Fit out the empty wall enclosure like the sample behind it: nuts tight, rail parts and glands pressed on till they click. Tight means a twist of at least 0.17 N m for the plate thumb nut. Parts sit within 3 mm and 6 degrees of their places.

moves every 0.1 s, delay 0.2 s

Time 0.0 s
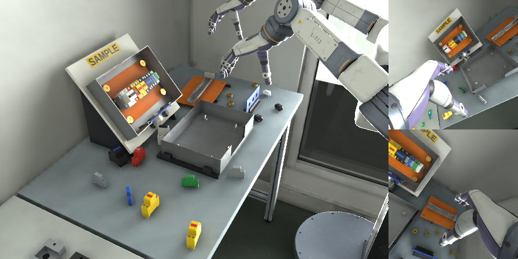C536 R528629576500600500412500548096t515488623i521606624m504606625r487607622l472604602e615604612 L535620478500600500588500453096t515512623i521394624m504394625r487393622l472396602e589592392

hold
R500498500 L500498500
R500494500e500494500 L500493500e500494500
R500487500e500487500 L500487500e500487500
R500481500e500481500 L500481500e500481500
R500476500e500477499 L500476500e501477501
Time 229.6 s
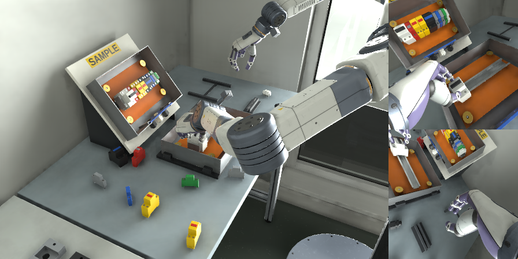C536 R547664580500600500400500493027t515526624i524567625m507567625r490540566l478539559e644588607 L501686499518594530576506435013t516473624i515434625m506455563r489457556l478458551e529612394

hold
L501500499
L502493501
L502487502
L502481503
L502476504e497488499
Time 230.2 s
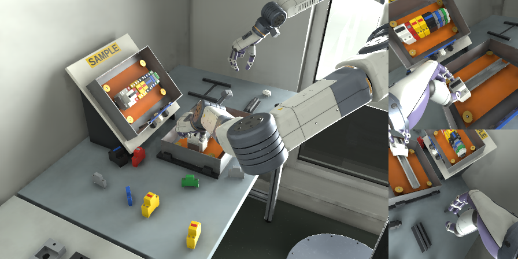C536 R546664580501600500400501493027t515526624i524567625m507567625r490540566l478539559e644588607 L501686499518594529576505436013t515472624i515433625m506455563r489457556l478458551e529612394

L504480503
L502489502
L500497501
hold
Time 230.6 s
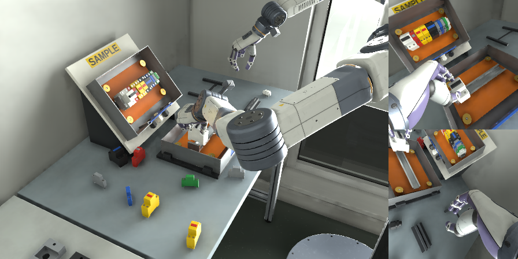C536 R547664580500600500400500493027t515526624i524567625m507567625r490540566l478539559e644588607 L503678501518594529576505436013t515473624i515433625m506455563r489457556l478458551e529609394

hold
L499504498500499499500
L498510496501498499500
L498514496
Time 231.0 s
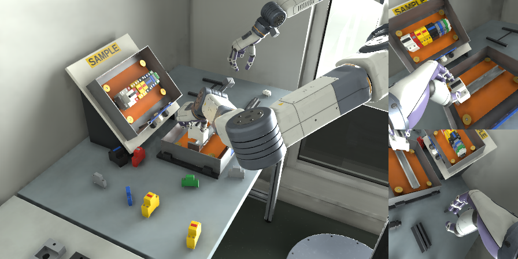C536 R546664580501600500400501493027t515526624i524567625m507567625r490540566l478539559e644588607 L502677501518594529576505436013t515473624i515433625m506455563r489457556l478458551e529608394

L497515496
L498513496
L499510497
L500509499
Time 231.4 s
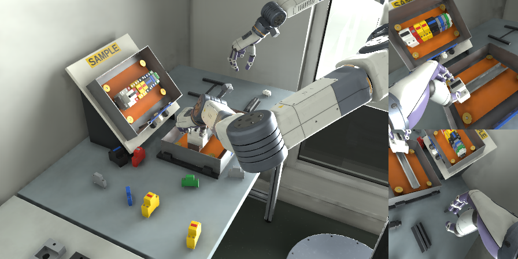C536 R546664580501600500400501493027t515526624i524567625m507567625r490540566l478539559e644588607 L501682500519594530578505437013t515473624i515433625m506455563r489457556l478458551e529610394

L500509499
L500507499
hold
hold
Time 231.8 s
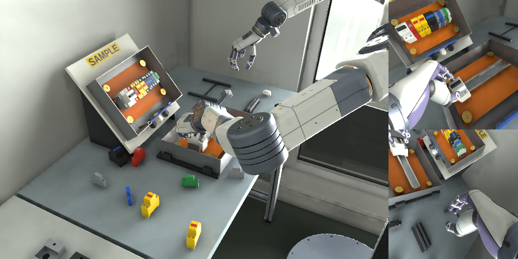C536 R546664580501600500400501493027t515526624i524567625m507567625r490540566l478539559e644588607 L501686499518593530577505437013t515472624i515433625m506455563r489457556l478458551e529612394

L500506498
L499507497
hold
hold
hold
